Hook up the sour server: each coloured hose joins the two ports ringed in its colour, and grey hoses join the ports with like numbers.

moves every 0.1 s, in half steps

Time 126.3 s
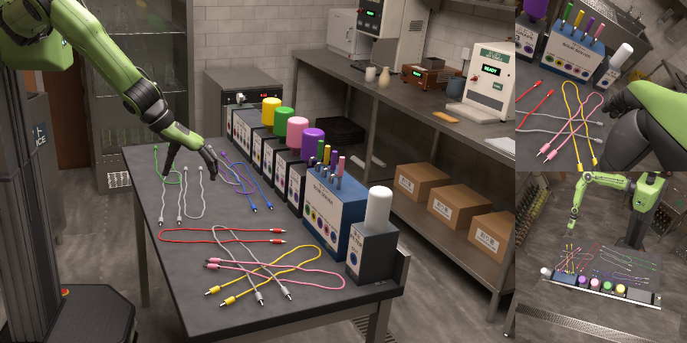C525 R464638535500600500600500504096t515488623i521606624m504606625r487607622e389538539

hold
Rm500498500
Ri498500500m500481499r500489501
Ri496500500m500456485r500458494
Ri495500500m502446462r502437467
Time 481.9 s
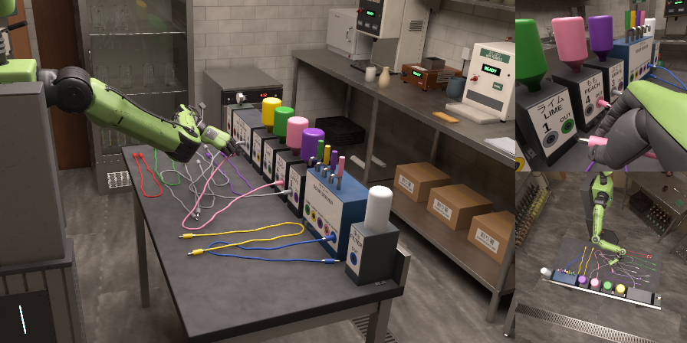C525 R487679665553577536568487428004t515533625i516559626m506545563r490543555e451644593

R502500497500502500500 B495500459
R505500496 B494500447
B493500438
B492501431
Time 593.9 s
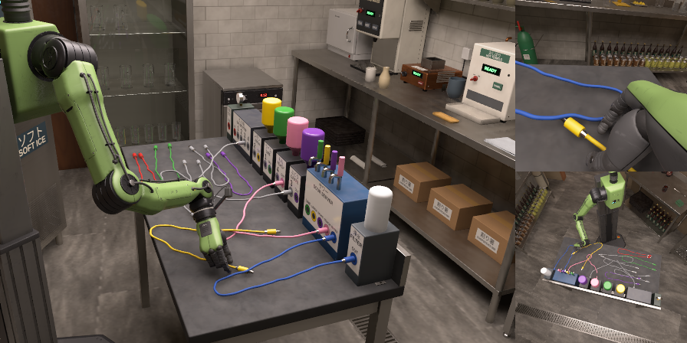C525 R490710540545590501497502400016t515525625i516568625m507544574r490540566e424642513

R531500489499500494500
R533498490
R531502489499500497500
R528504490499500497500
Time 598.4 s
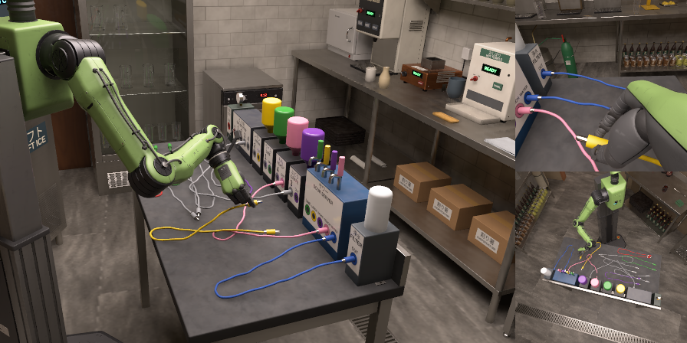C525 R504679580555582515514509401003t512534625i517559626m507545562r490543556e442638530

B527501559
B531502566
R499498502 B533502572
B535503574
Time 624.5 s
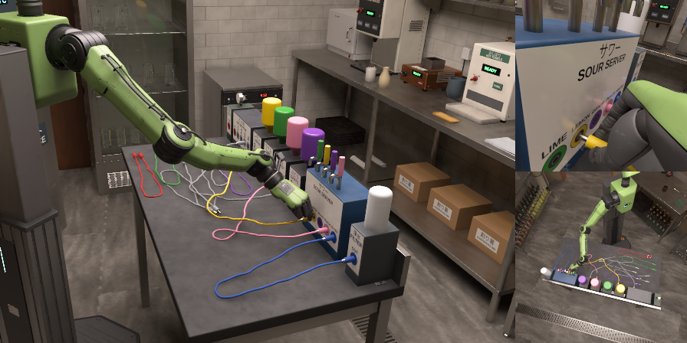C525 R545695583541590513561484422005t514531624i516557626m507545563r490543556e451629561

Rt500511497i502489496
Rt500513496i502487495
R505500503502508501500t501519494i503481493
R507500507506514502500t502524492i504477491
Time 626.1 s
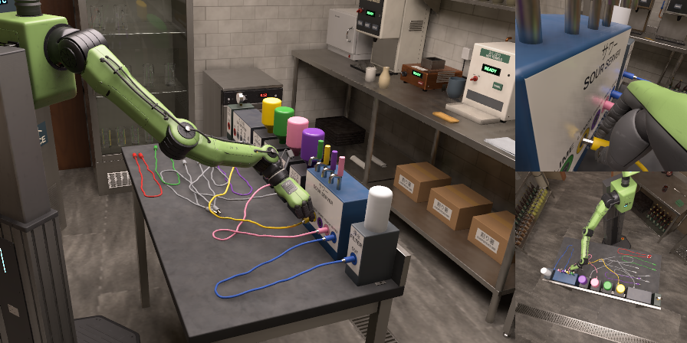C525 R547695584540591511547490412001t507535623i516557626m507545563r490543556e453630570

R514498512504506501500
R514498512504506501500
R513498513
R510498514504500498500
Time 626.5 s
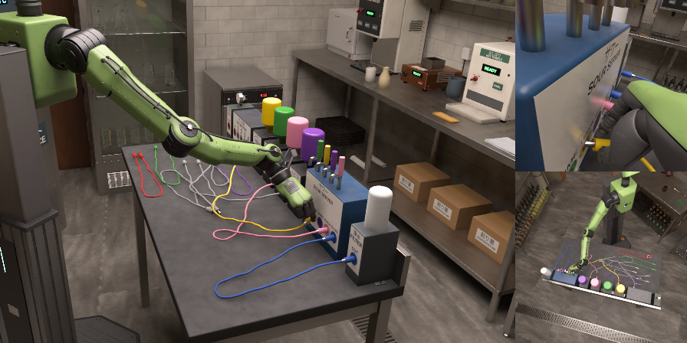C525 R548695584540591511543492410000t504537622i516557626m507545563r490543556e454630573

hold
hold
hold
R509496516504508501500
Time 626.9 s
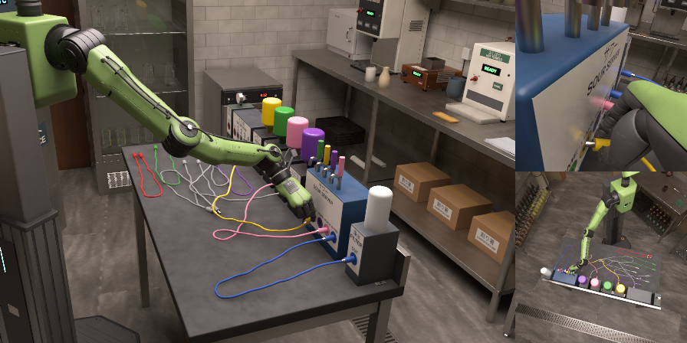C525 R548695584541591511542493409000t504537622i516557626m507545563r490543556e454630573

R511492519508516503500
R511494519506512502500
Rt517524491i506470485
hold
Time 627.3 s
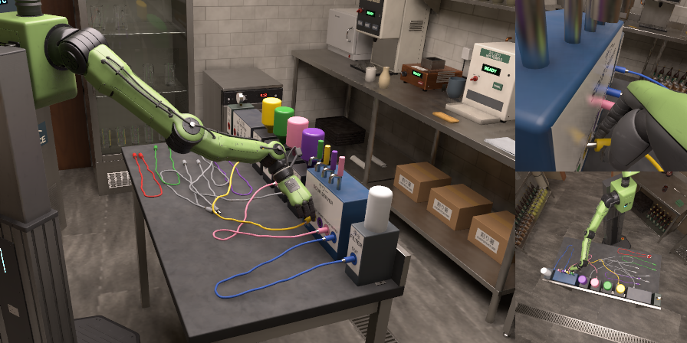C525 R549695584540591510534496406000t502538622i516557626m507545563r490543556e456629578

hold
R511496512504502498500
R514496512506508499500
R514496512507506500500
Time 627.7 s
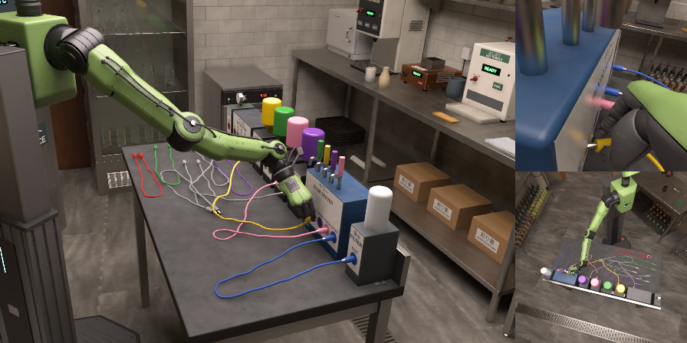C525 R549695584540591510530498405000t501538621i516557626m507545563r490543556e456628579

R516496513506502499500t515523491i505472486
hold
hold
hold
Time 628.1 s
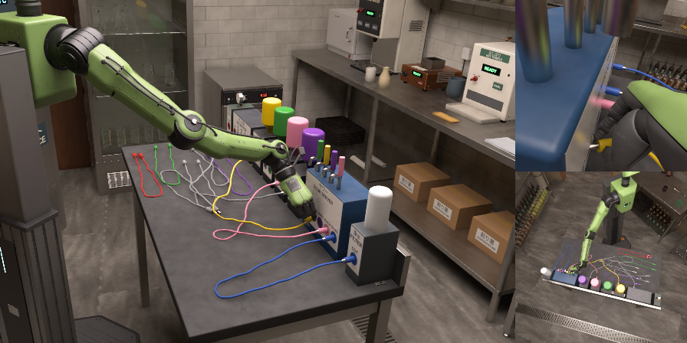C525 R550695585540591511529499404000t499539620i517555625m507545563r490543556e457628581

R506498509501498498500t514517495i503479490
R500498507499498497500t505506499i501493497
R498498506t500499500i500501500
R495498504498498499500t500497500i500501500
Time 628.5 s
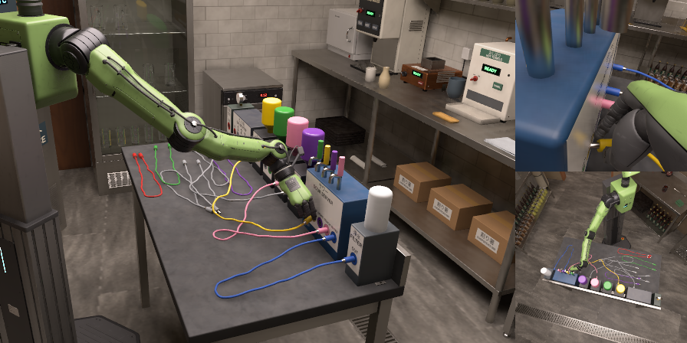C525 R549695585541591510529498404000t499539621i517558626m507545563r490543556e456628579

R491498496494492494500t500496500i500502500
R483500486493486488500t500495500i500504500
R474502488495482489500t507492502i498508500m500499505r500498504
R471504493497480491500t511493503m500499504r500497506
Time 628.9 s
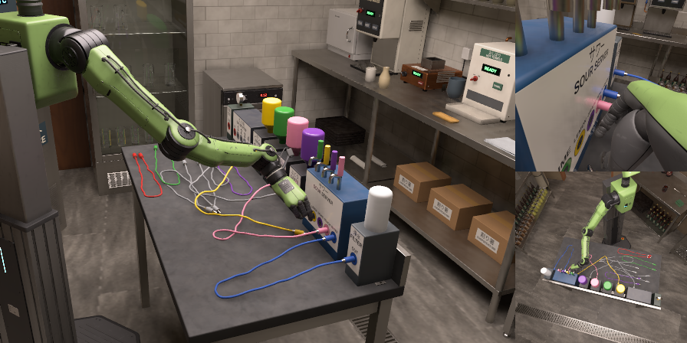C525 R545694584546588511540491409008t503531622i516563626m507544565r490541558e453631569

R477504495498480492500t512495503m500499508r500498506
R485504497500480493500t508498502r500500506
R486506500502480494500t505500501m500501504
R486506500503482495500m500500502r500500503
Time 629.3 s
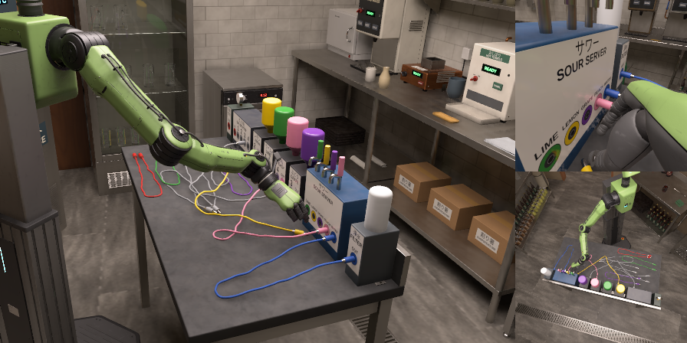C525 R541695583548586518552489415012t513528624i515566626m507544572r490540565e449629557

R490504501502488497500t502500500m499500502
hold
Rm500500502
R501500503500500500500
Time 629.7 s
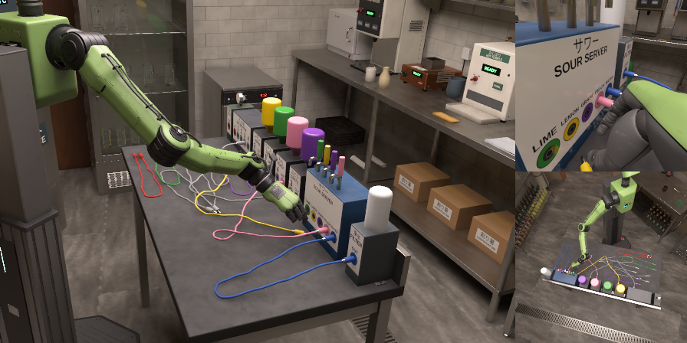C525 R541695583548585521555489417012t515528624i515566626m506543574r490540566e448628554

R500500500
hold
hold
R498500499
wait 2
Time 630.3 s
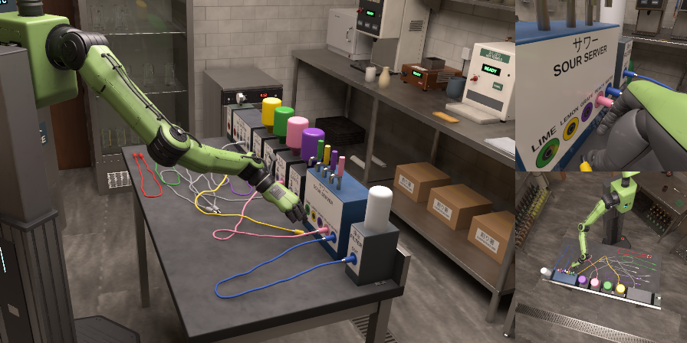C525 R541696583548585521555489417012t515528624i515566626m507543574r490540566e448628554

hold
Rt500505500i500494500
hold
Rt500505500i500494500
Rt500504500i501494500
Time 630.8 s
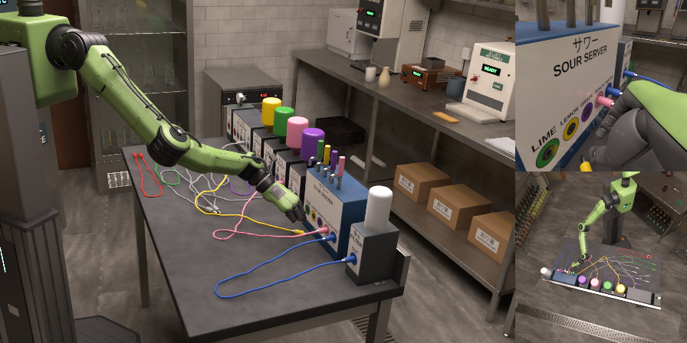C525 R541696583548585521555489417003t515533624i516559626m507543574r490540566e448628554

Rt500504500i501494500
Rt500504500i501493500
Rt500504500i501494499
Rt500504500
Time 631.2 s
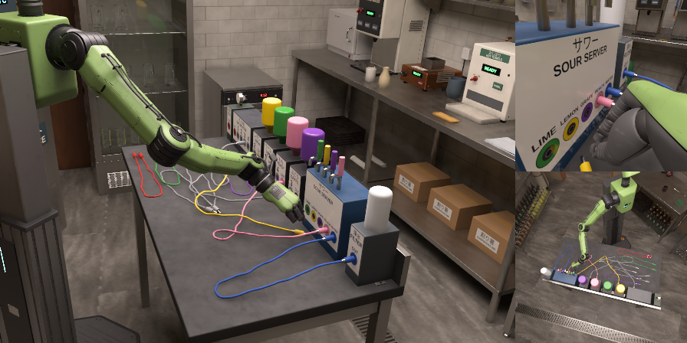C525 R541696583548585521555489417000t515538624i517552625m507543574r490540566e448628554

Rt500505500
R502498501t500505500
Rt500505499i500495499m500500499
R503500502t501505498m500500497r500501498
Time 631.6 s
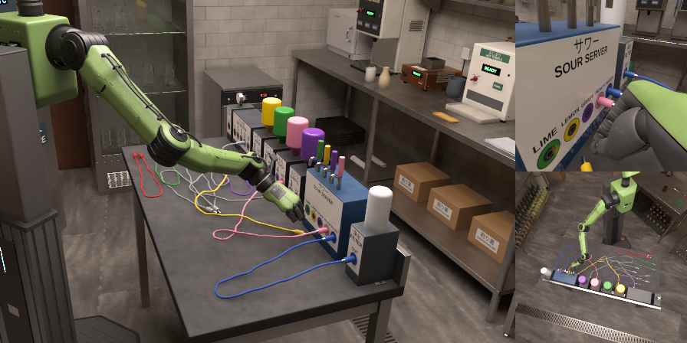C525 R541695583548585521555489417000t515540625i516552626m507543574r490540566e448628554

R507498504i501494498r500500497
R510496507m500500497r500500497
R513498509m500500497r500500497
R517500511502500501500r500501498
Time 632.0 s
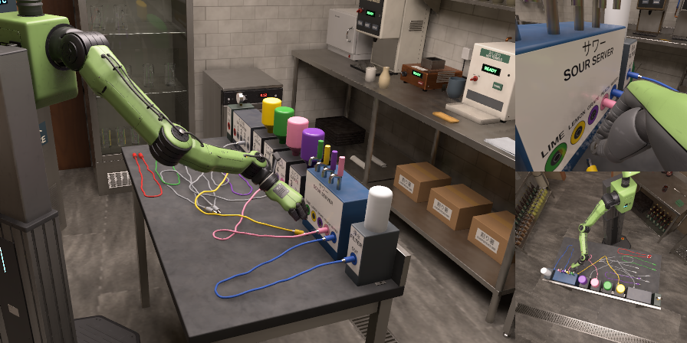C525 R544695585548585521555490417000t515540624i517551625m507544570r490541562e449629557

R516498508m500500498
R509496504
R504496501i501496499r500500499
hold
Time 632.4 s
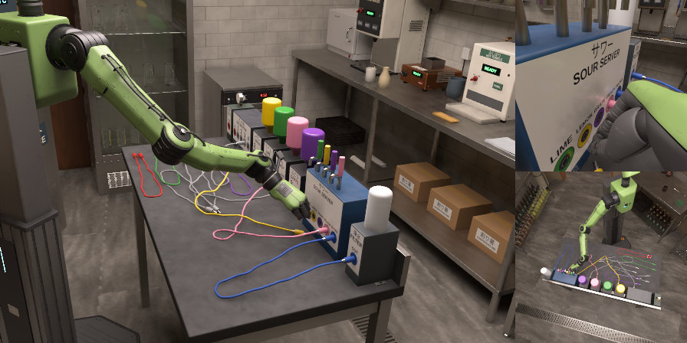C525 R546695586547585522555490417000t515540624i517551626m507543568r490541561e450630560

hold
R500498500t500504498
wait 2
Ri500497499
Rt500500499i499502500m500500501r500500502
Rt500492500i498511501m500500504r500499504
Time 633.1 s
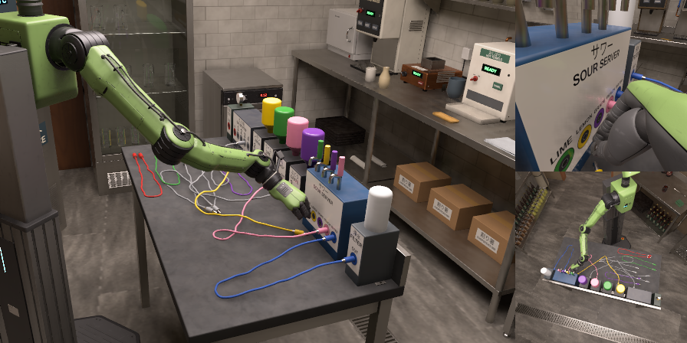C525 R546695586548585522555490417000t515539624i517552626m507543569r490541561e450629560

Rt500486500i498517500m500500506r500499505
hold
Rr500500502
hold
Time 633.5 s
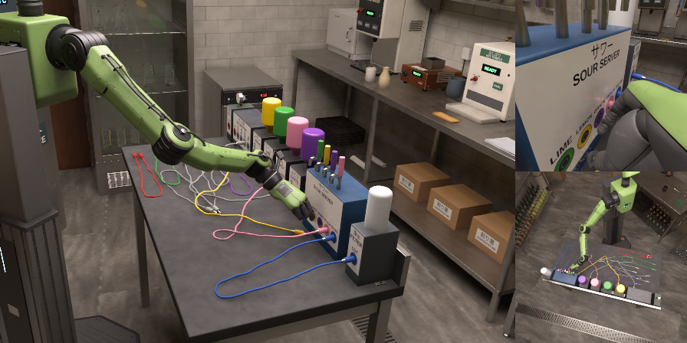C525 R546695585548585522555490417015t515526624i515568626m507544574r490540566e450629560

hold
Rt500500501
R492502497
R484504494
R481502492
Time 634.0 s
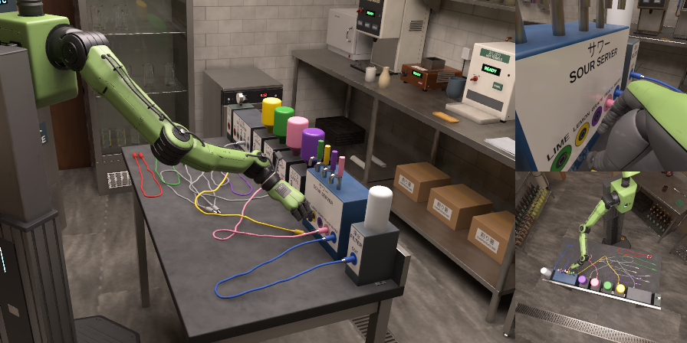C525 R544695585548585522555490417015t515525625i515568626m507544574r490540566e450629558

R482502491498500499500
R486502493
R489502495
R493502496
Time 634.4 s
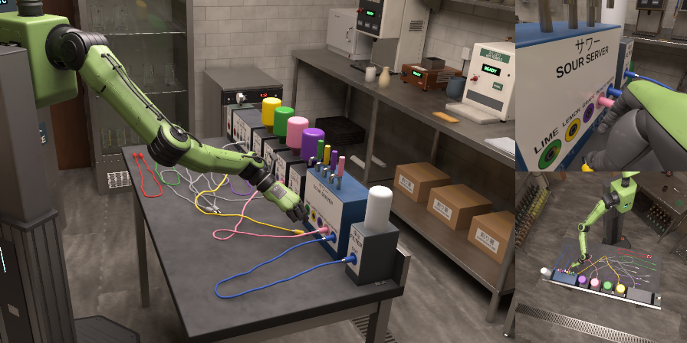C525 R541695583548585521555489417015t515526625i515568626m507544574r490540566e448628555

Rt500501500
hold
hold
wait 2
R499498502
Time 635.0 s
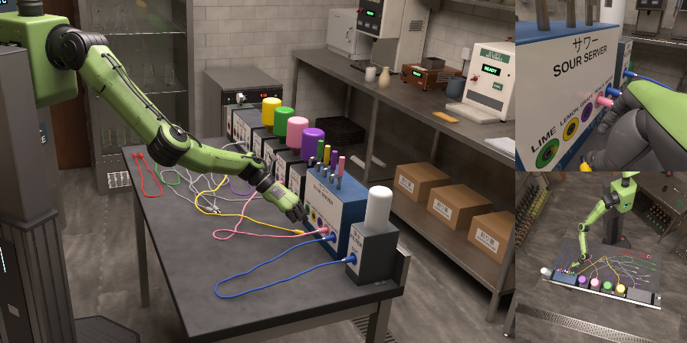C525 R541696583548585521555489417014t515527625i515568626m507544574r490540566e448628554

hold
hold
hold
R498476499498502496500t500498500i500502500
R496450495494502491500
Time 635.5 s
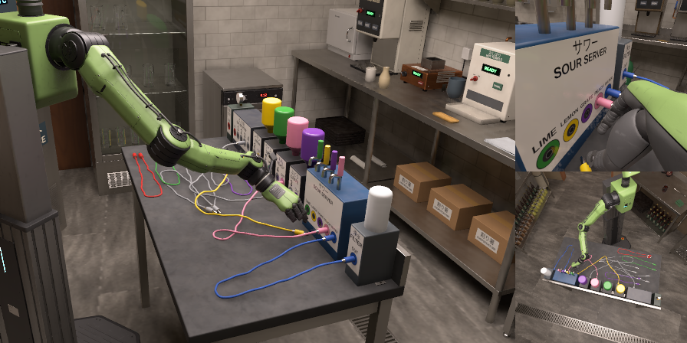C525 R541694583549585520554488417015t515526625i515568626m507544574r490540566e449627553

R486434493491504489500i500502500
R474430492490504486500
R467438495490502486500
R466452497492502490500
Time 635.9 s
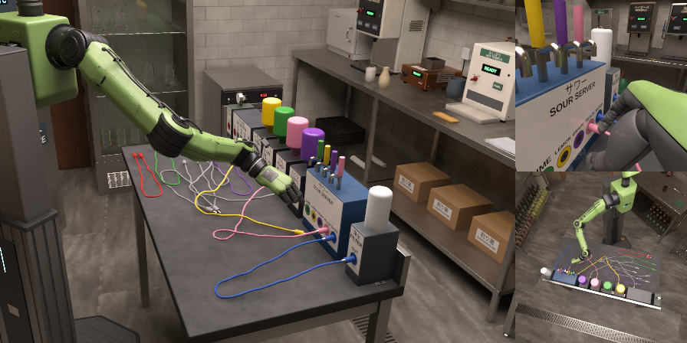C525 R536679581558581513551477417017t515525625i515570626m507544574r490540566e451617545

R479474498494502494500
hold
hold
hold
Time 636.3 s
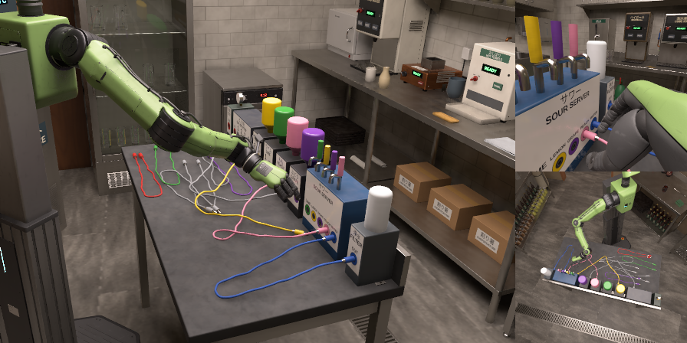C525 R533676581560580510550474417017t515525625i515570626m507544574r490540566e452614543

hold
R499508502e500508500
R499524502e500524500
R500540500e500540500
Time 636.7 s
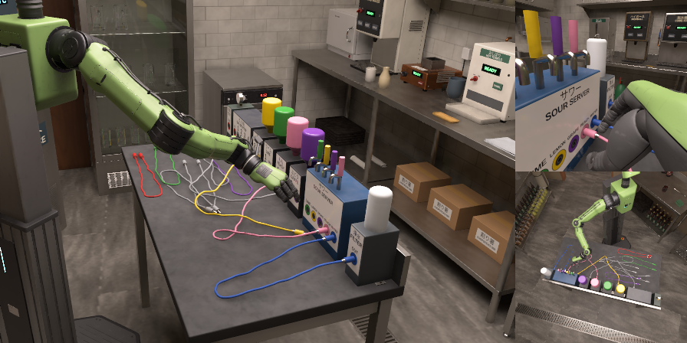C525 R533678581560580511550474417017t515525625i515570626m507544574r490540566e452616543

R500552500e497548501
R500556500e496552502
R499550502e497548501
R499548502e499546502
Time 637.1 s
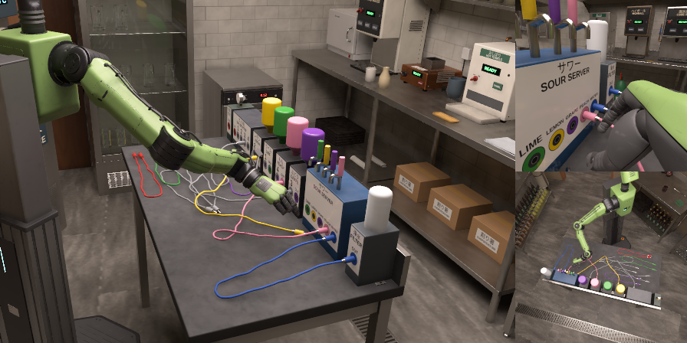C525 R533690581559580511550474417017t515525625i515570626m507544574r490540566e452627543

R499542502e500542500
R501528503e503532499
R501510503
hold
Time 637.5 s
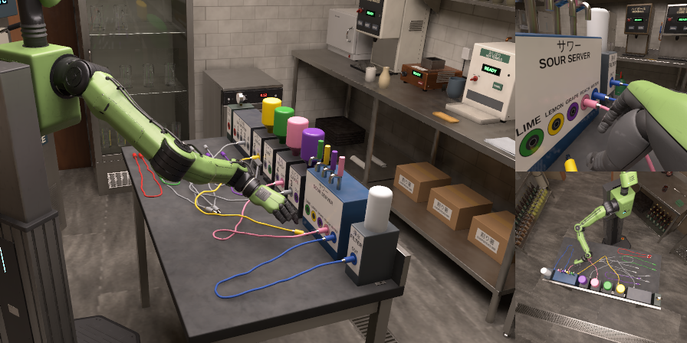C525 R534696581560580510550474417017t515525625i515570626m507544574r490540566e452634543

R498498499
hold
hold
R498496503501508498500
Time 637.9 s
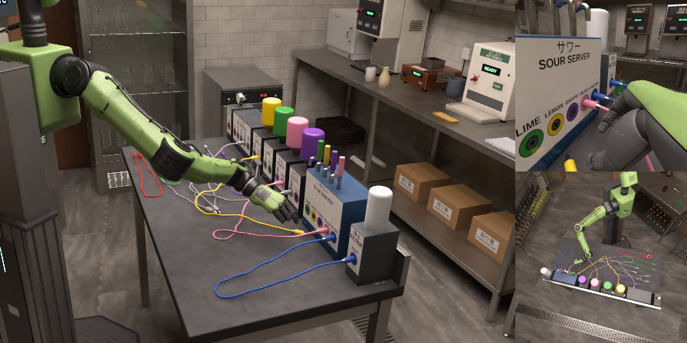C525 R533696581560580511550474417017t515525625i515570626m507544574r490540566e452634543

R496488507504516498500
R492484509504524498500
R489482509506528499500
R485480512506530499500
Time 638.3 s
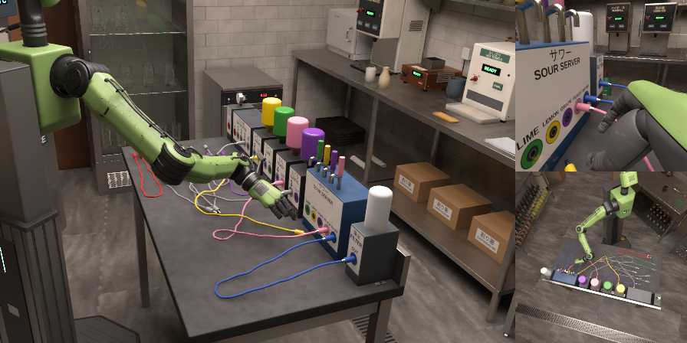C525 R532693582562578503535476410017t515525625i515570626m507544574r490540566e452639548

R482480512507532500500
R484482513509532501500
R487488513508530503500
R494512513510524507500
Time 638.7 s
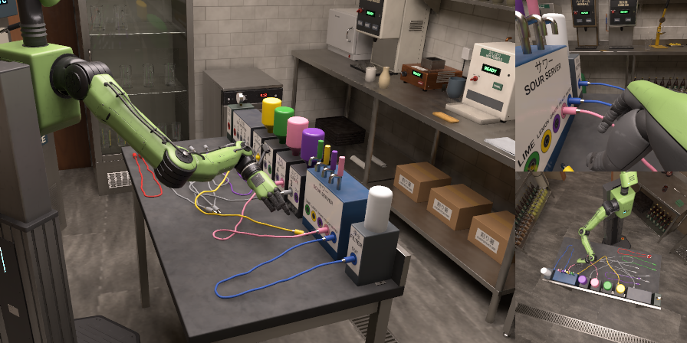C525 R529689585561579493513481403017t515525625i515570626m507544574r490540566e452645556

R502536511512518508500
R507544507512510508500
R508542506508502506500
R505524503
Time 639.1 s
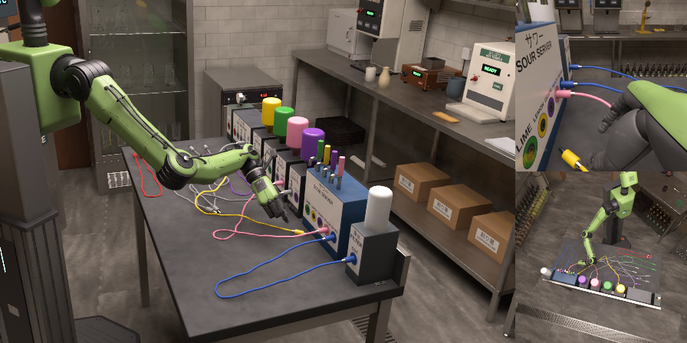C525 R530698587556583494505489401017t515525625i515570626m507544574r490540566e451650563

hold
R499500502
hold
R502502501500500500500t500497500i500502500
R514506500502500501500
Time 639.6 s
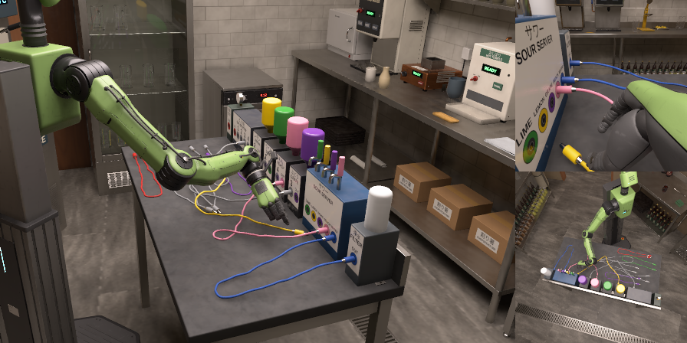C525 R530699587556583495506490401018t515524625i515571626m507544574r490540566e451650563

R528514502506502502500i500502500
R535520502508502503500
R533524500507500504500
R529526500507498504500
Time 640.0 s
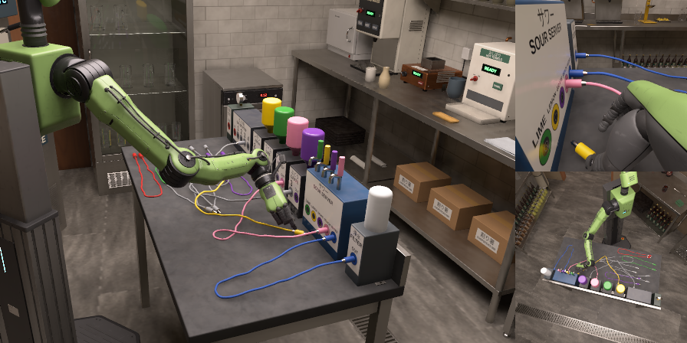C525 R537703587553585498505495400021t515522625i515573626m507544574r490540566e453651569

R522526500508498503500i500499500
R513524502506498502500
R507522500504500501500
R506520499504500501500
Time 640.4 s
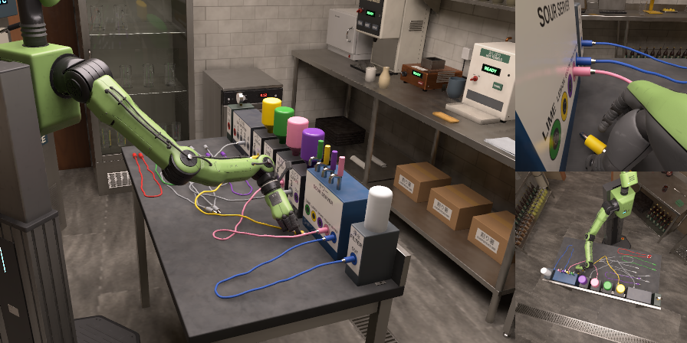C525 R540709587552585503506500400021t515522625i515572626m507544574r490540566e453651573

R503516499
hold
R500504500
R500504500
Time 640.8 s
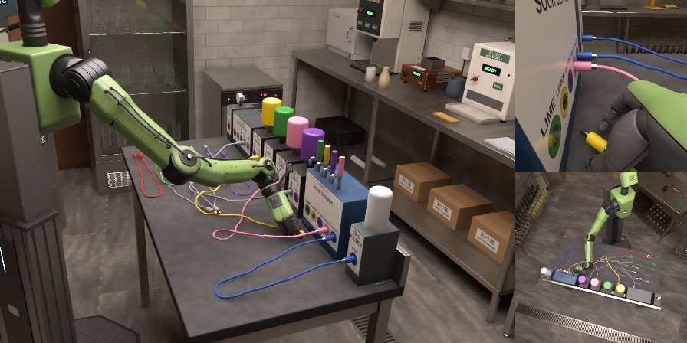C525 R541710588552585504506501400021t515522625i515572626m507544574r490540566e453652574

R500504500500500500500
Rt500505500i500495500
Rt500506500
Rt500506500i500494500
Rt500505500i500493500
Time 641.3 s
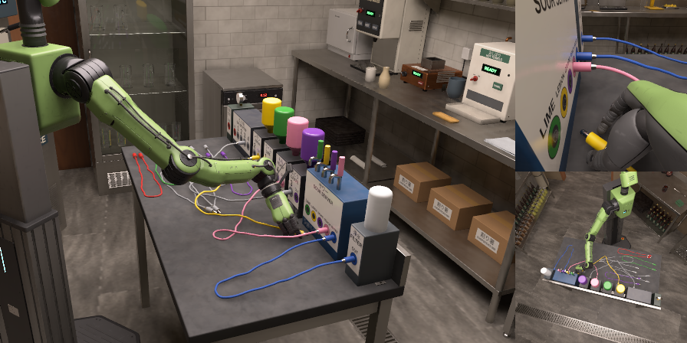C525 R541710587552585504506501400013t516528625i516568626m507544574r490540566e453652574

Rt500505500
Rt500505500i500493500
Rt499505499i500492499
Rt499505499i500492499
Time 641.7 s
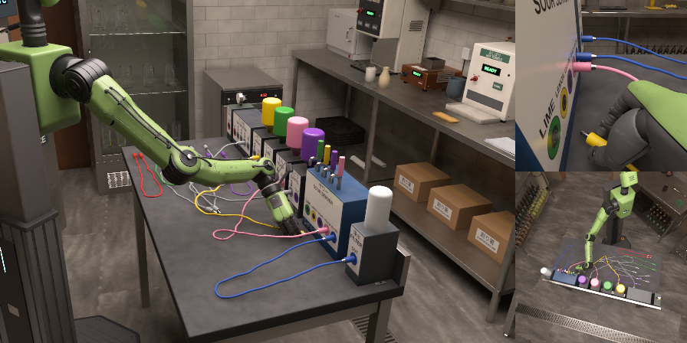C525 R541710587552585504506501400006t515532625i516562626m507544574r490540566e453652574

Rt500504499i500494498
Rt501511497i502487496m500500497r500500498
Rt502519494i503481493r500500497
Rt502520493i503480493m500500497r500500497
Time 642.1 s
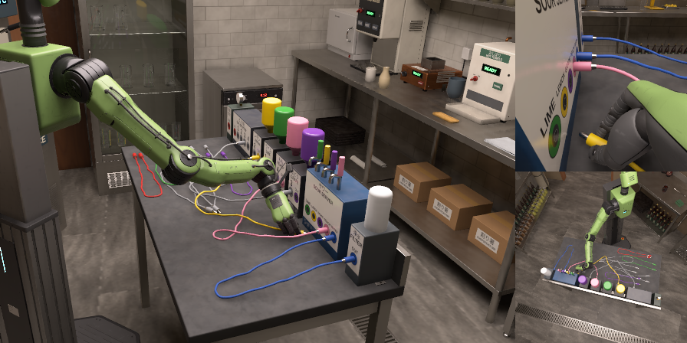C525 R541710588552585504506501400003t515534624i516560626m507544572r490540564e453652574

Rt502520493m500500497r500500497
Rm500500497r500500497
Ri504480492m500500497r500500497
hold
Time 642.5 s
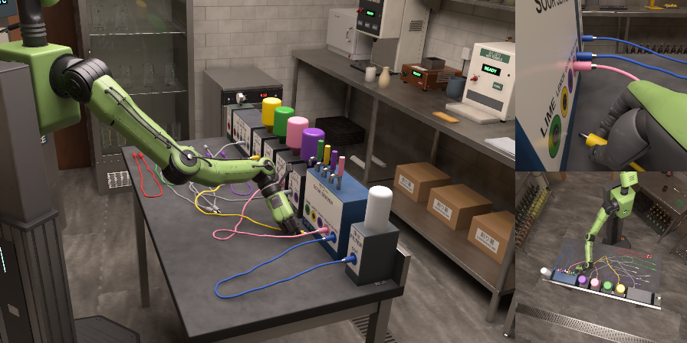C525 R541710588552585504506501400003t515534624i517559626m507544568r490540560e453652574

Rm500500497r500501497
hold
R497490498496500499500t503519493m500500497r500501498
R490466493491500499500
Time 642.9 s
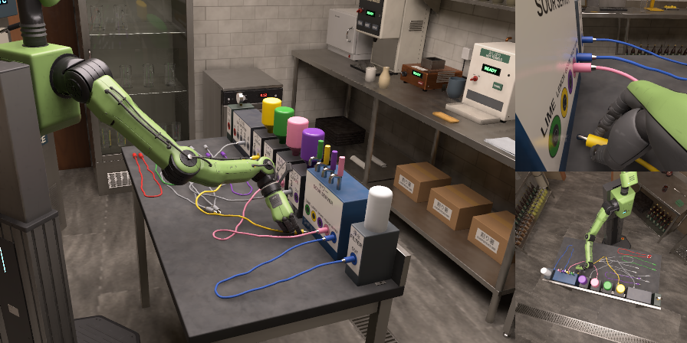C525 R540709587552585503506500400002t514534624i518559626m507544565r490541557e453652574

R484438487484500494500t504517494i500483493m500501497r500501499
R478418486482496491500t505511497i499489496
R471410490479490488500t505513496i500487495r499501499
R466414494477484487500t505515495i503485495
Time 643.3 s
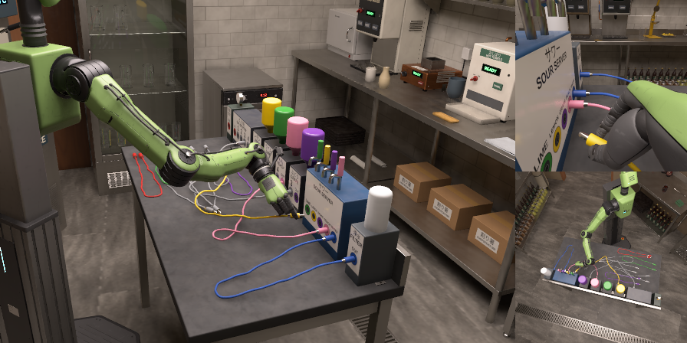C525 R536694585557582494509487401004t516534624i516560626m507545563r490542556e453647563

R467426500481482490500t503517494i503484494r500501499
R469442503483482493500t499512495i502488495
R478464505488488497500t499511496i502488495
R489486502494494498500t497497502i499502502m499499512r500497511
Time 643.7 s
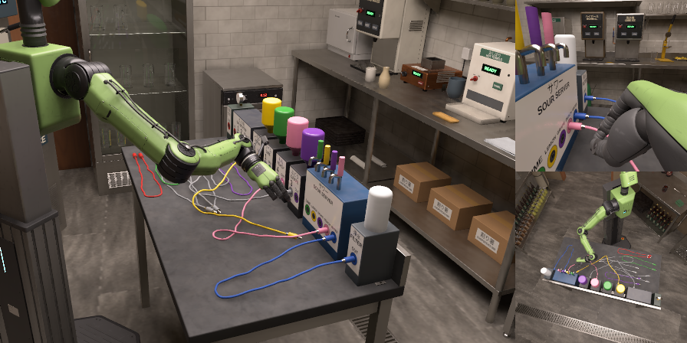C525 R530680585563577492520473406000t517541622i518552624m507545563r490543556e454640553

Rt498498502
R502500501t498500502i499500502r500498508
Rt499503501i500497500r500500502
Rt500502500
